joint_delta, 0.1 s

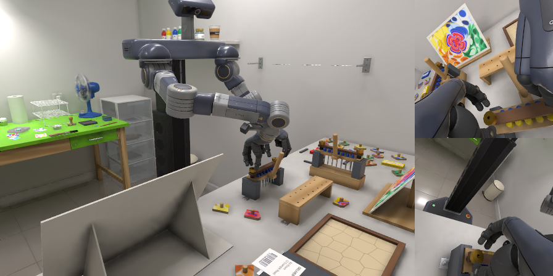R joints 16 79 -93 55 115 -98 -118, 468 -76 124, 1 0 -100, -92 39 0, 32, tips 15 24 124, 24 71 125, 6 71 125, -10 40 66, -22 39 60. L joints 21 37 -67 105 1 -103 64, 471 71 124, 0 0 -100, -96 -28 0, 33, tips 15 -23 124, 24 -71 126, 6 -71 125, -10 -40 66, -21 -39 60. Torso joints 613. Base. Camera 1007 -827 509, -69 66 -29, 70 72 -1

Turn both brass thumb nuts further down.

R498488497492491506492494t500506499i500497499m500496499r500500498l500500498 L509486490493488517500499t500500500i500500500m500500500r500500500l500500499 B500500500
